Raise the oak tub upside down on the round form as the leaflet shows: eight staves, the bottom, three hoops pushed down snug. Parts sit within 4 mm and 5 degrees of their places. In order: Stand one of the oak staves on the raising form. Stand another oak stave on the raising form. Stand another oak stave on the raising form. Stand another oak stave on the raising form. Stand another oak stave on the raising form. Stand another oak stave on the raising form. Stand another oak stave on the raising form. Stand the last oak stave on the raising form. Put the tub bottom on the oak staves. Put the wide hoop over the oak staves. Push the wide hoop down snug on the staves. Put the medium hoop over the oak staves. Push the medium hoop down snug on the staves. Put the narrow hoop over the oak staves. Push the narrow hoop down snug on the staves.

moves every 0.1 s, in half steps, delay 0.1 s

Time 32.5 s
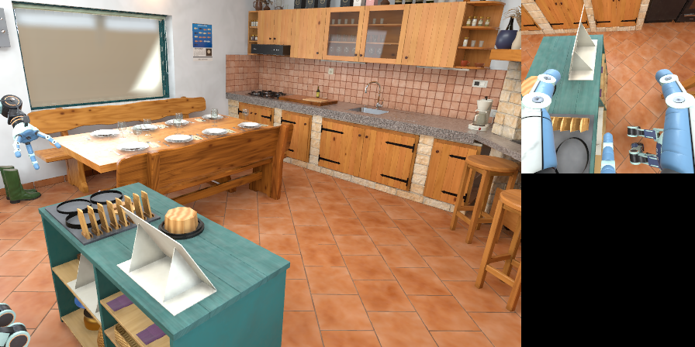C520 R284614597558567453419543461142t500418647i571541647m429541647e182572569

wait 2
B500499500
B500497499
B501495499
B501494499
B501494498
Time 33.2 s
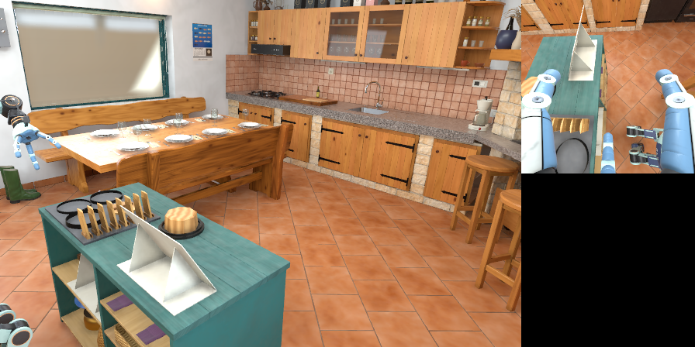C520 R285614596558567453419543461142t500418647i571541647m429541647e183572568

B501492498
B501491498
B501489497
B502488497
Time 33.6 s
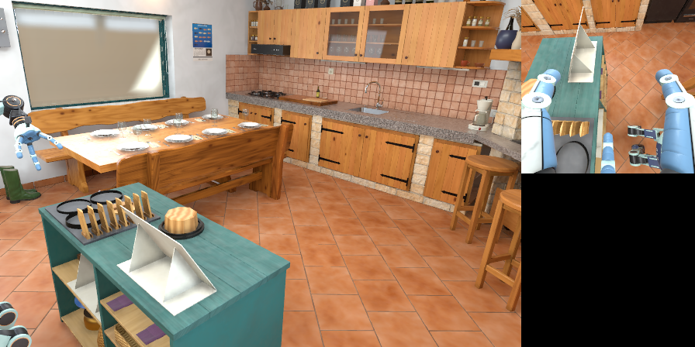C520 R289614593557567453418543462142t500418647i571541647m429541647e187572566

B502487497
B502485496
B502484496
B502483496
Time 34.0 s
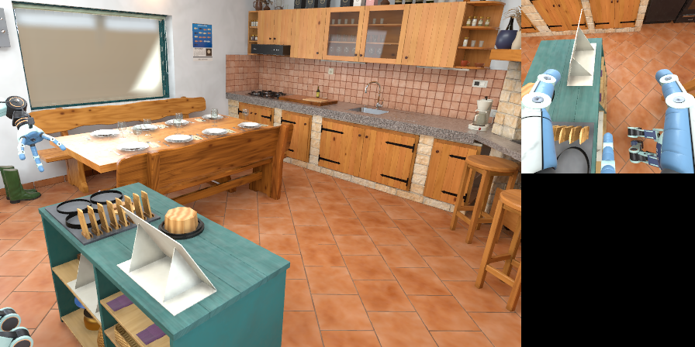C520 R294614588557567452418543463142t500418647i571541647m429541647e192572562

B503482495
B503480495
B503479495
B503478495
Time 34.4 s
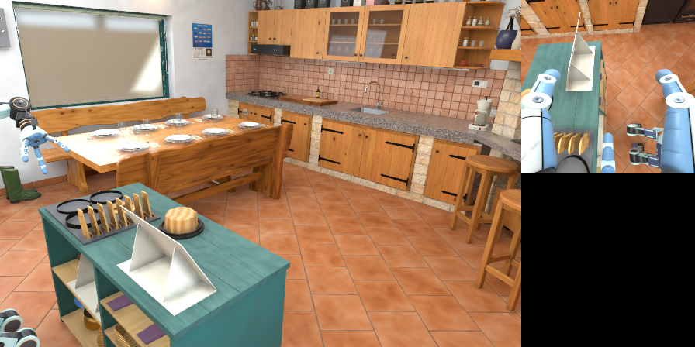C520 R301614582556567451417543464142t500418647i571541647m429541647e199572557

B503477494
B503476494
B503475494
B504474493
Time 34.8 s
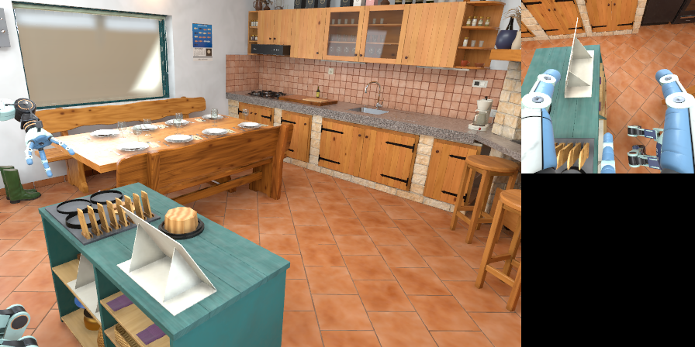C520 R309614574555567450417543465142t500418647i571541647m429541647e208572551

B504473493
B504472493
B504471493
B504470492
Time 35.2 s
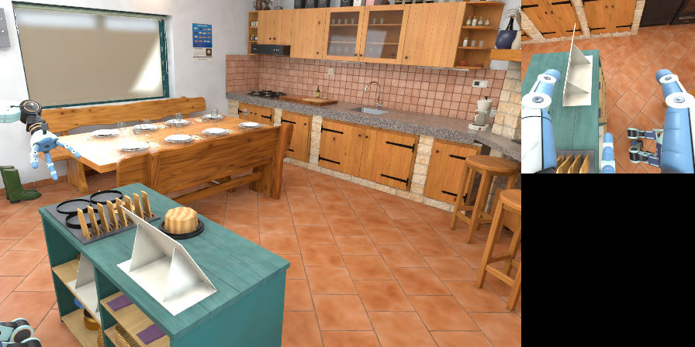C520 R320614565554567449416543467142t500418647i571541647m429541647e217572543

B504469492
B504467492
B504467492
B504467492
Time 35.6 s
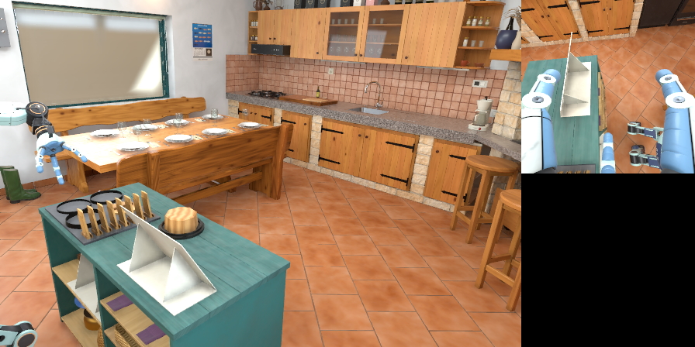C520 R331614553553567448415543469142t500418647i571541647m429541647e228572535

B504466491
B505465491
B505465491
B505464491
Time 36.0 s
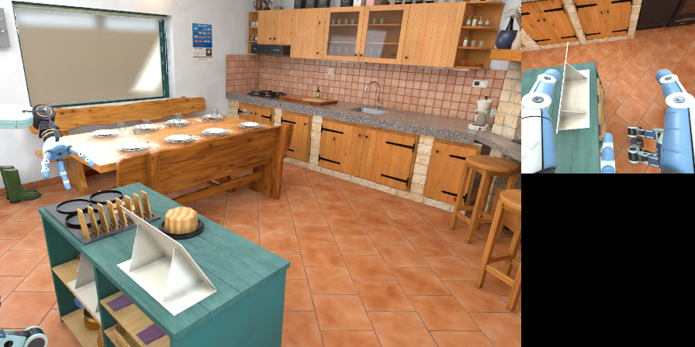C520 R343614541552567446414543471142t500418647i571541647m429541647e239572525

B505462491
B505462491
B505462491
B505462490
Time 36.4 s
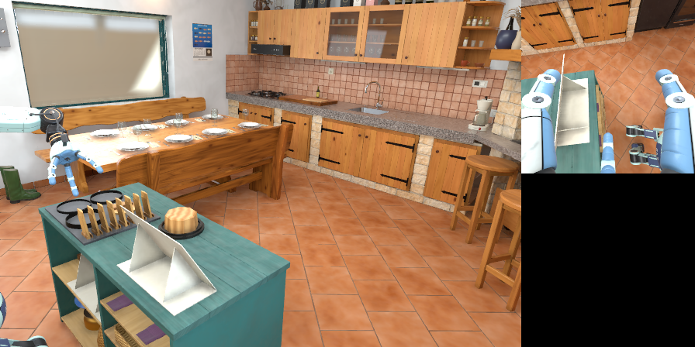C520 R355614527550567445414543474142t500418647i571541647m429541647e252572514

B505461490
B505461490
B505461490
B505459490
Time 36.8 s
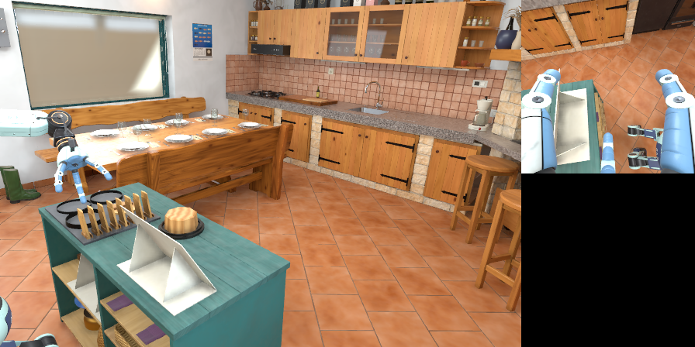C520 R368614512548567443413543477142t500418647i571541647m429541647e264572502

B505459490
B505459490
B505460490
B506459490
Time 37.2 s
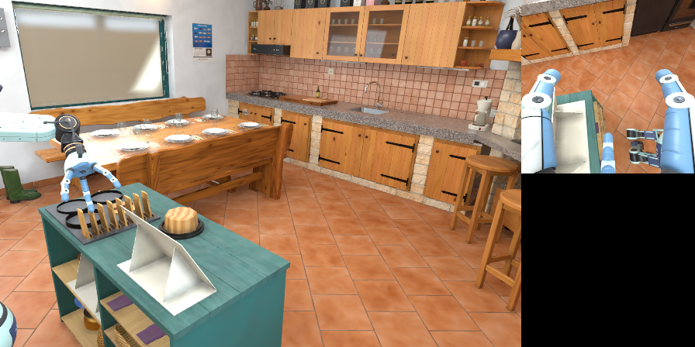C520 R380614496547567442412543479142t500418647i571541647m429541647e276572489

B506459489
B505459489
B505459490
B505460490
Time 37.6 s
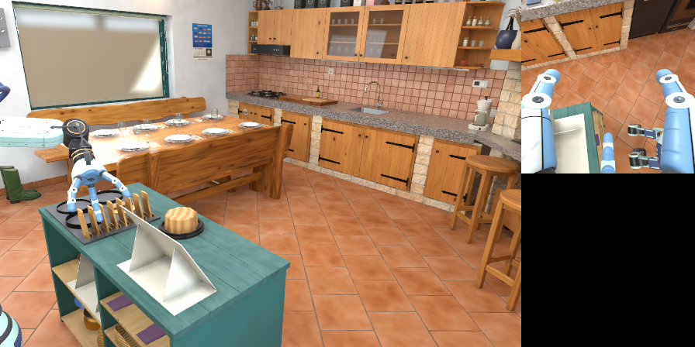C520 R391614482545567441412543482142t500418647i571541647m429541647e285572479

B505460490
B506459490
B506459490
B505459490
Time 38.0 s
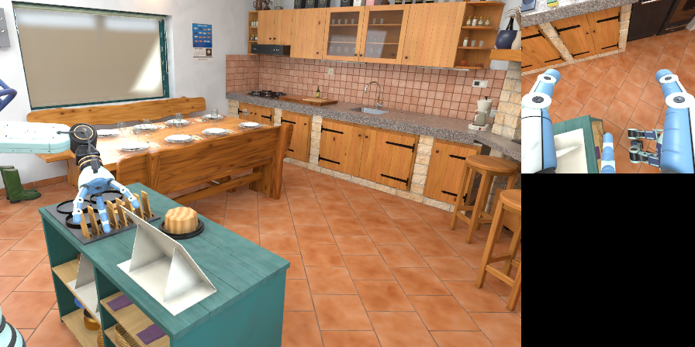C520 R404614463543567439411543485142t500418647i571541647m429541647e300572463

B505460490
B505461490
B505461490
B505462490
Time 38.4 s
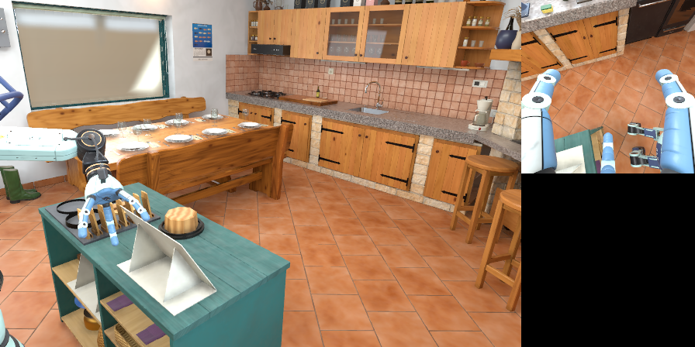C520 R414614448541567438411543487142t500418647i571541647m429541647e308572452

B505462491
B505462491
B505462490
B505463490
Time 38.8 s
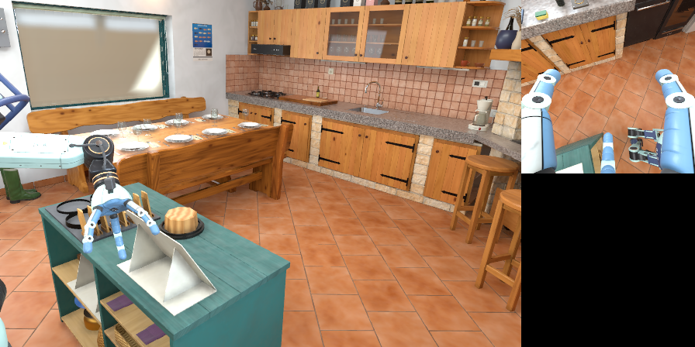C520 R423614432539567437410543490142t500418647i571541647m429541647e318572439

B505464491
B505465492
B505465491
B504465491
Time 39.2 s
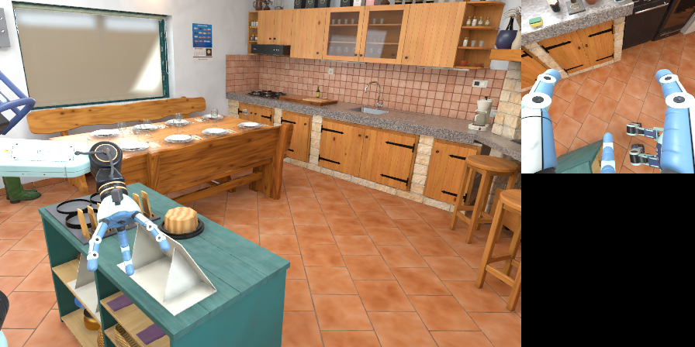C520 R434614415537567436410543493142t500418647i571541647m429541647e330572423

B504467492
B504468492
B504468492
B504469492
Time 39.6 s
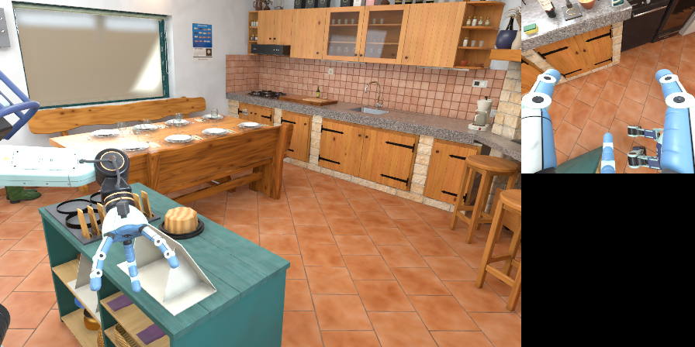C520 R441614400536567435410543495142t500418647i571541647m429541647e338572411

B504470493
B504471493
B504472493
B504474493
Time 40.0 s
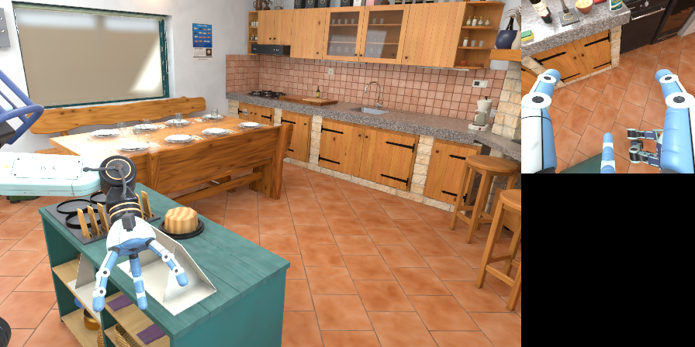C520 R448614386534567434410543497142t500418647i571541647m429541647e345572401

B504474493
B503475494
B503476494
B503477495
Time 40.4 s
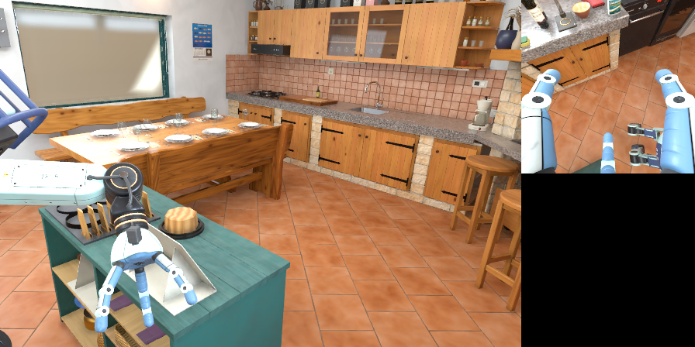C520 R454614375533567433410543499142t500418647i571541647m429541647e350572392

B503479495
B503480495
B502481495
B502482495
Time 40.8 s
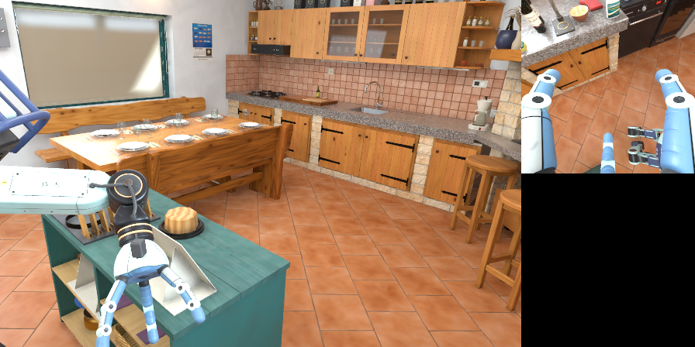C520 R458614366532567433410543500142t500418647i571541647m429541647e355572384

B502483496
B502484496
B502486496
B502487497
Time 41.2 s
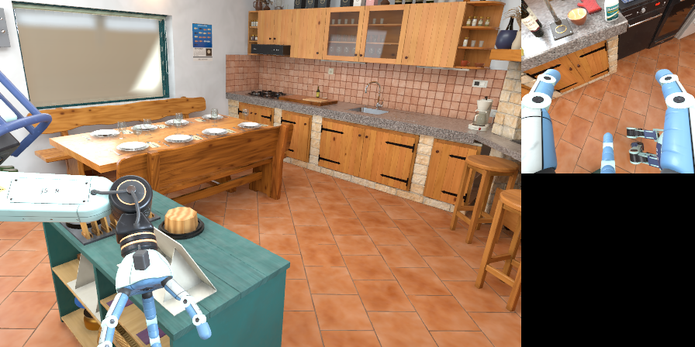C520 R461614359531567432410543501142t500418647i571541647m429541647e357572379

B502489497
B502490497
B501491498
B501492499
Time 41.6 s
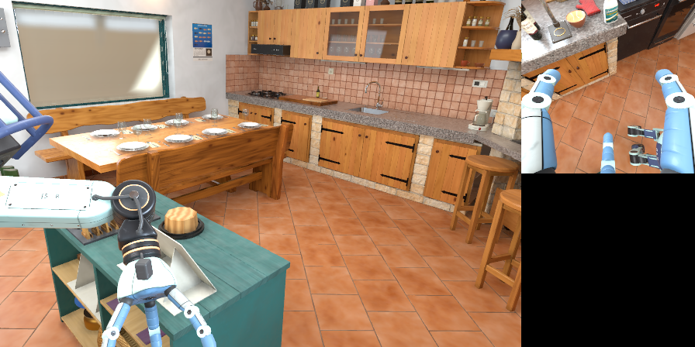C520 R464614353530567432410543502142t500418647i571541647m429541647e360572374

B501494499
B501495498
hold
B500498500
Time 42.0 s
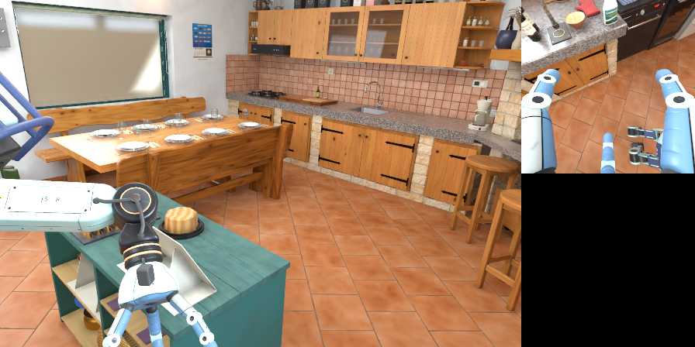C520 R465614350530567432410543503142t500418647i571541647m429541647e361572372

hold
hold
hold
hold
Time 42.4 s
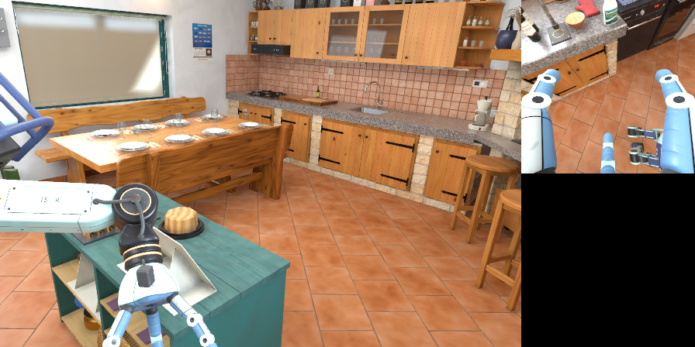C520 R465614350530567432410543503142t500418647i571541647m429541647e362572372

B501499501
B504498503
B508495505
B512493508
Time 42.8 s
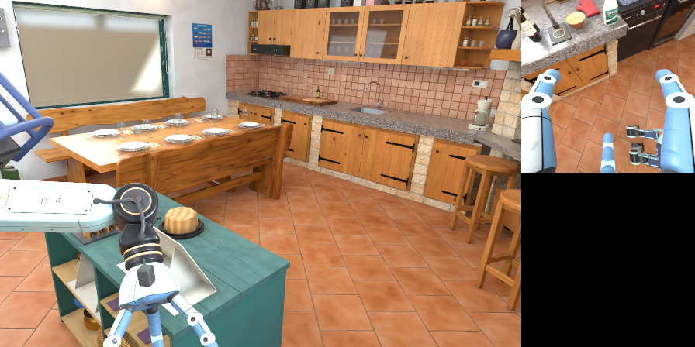C520 R466614350530567432410543502142t500418647i571541647m429541647e363572371

B516491511
B520488514
B524486517
B528484520
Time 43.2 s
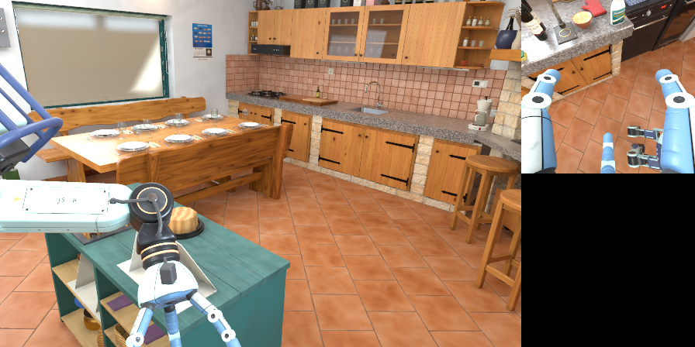C520 R475614352533567433410543499142t500418647i571541647m429541647e373572369

B531482522
B535480525
B539478527
B543476530
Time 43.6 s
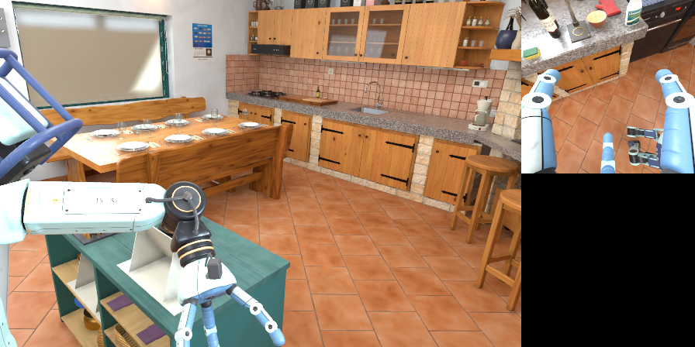C520 R493614357538567436410543492142t500418647i571541647m429541647e391572366

B545474532
B548473534
B551471536
B553470537
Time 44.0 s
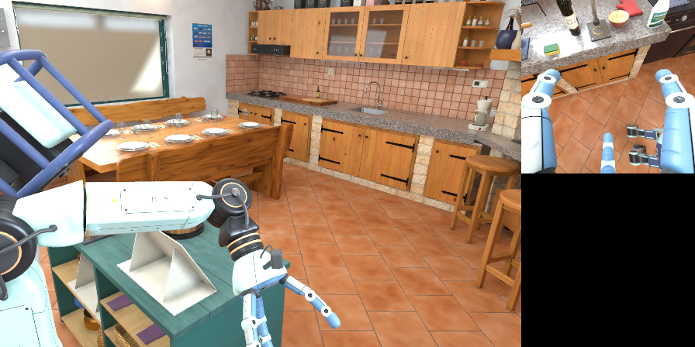C520 R518614365544567440411543483142t500418647i571541647m429541647e416572365

B556469539
B558468540
B559468541
B561467542
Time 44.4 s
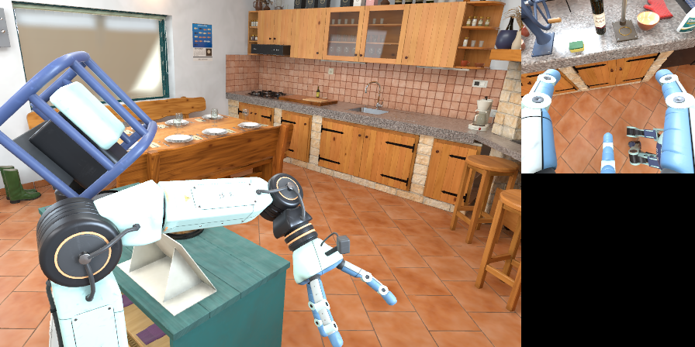C520 R547614379551567446414543473142t500418647i571541647m429541647e446572366

B563465544
B564465545
B564465545
B565464546
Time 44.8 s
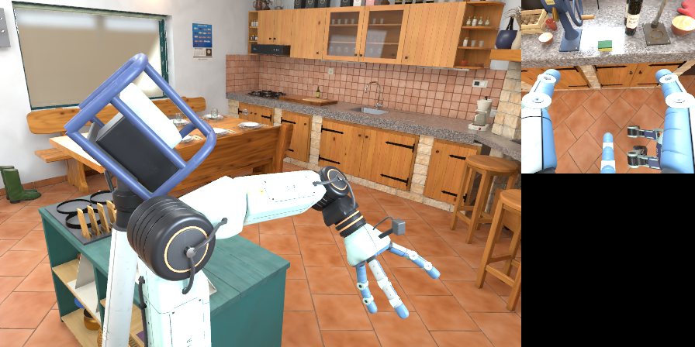C520 R576614398558567453418543461142t500418647i571541647m429541647e478572372

B565464546
B565465545
B564465544
B564465544
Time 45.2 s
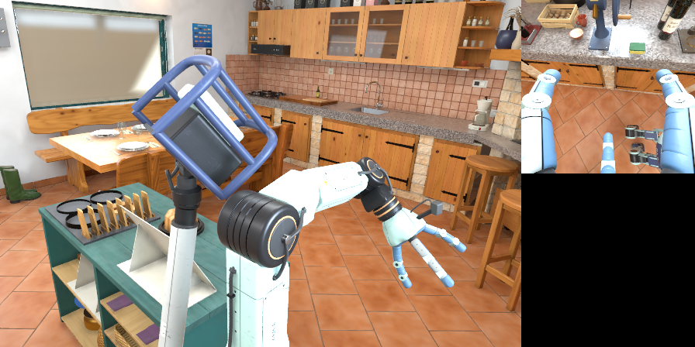C520 R600614419563567460424543452142t500418647i571541647m429541647e502572379

B563465544
B563466544
B561467542
B557468540
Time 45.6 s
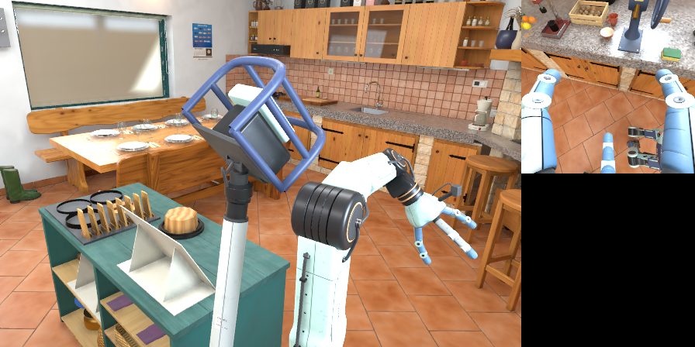C520 R627614449568567470432543441142t500418647i571541647m429541647e539572396

B557468540
B554470538
B553471537
B549473534
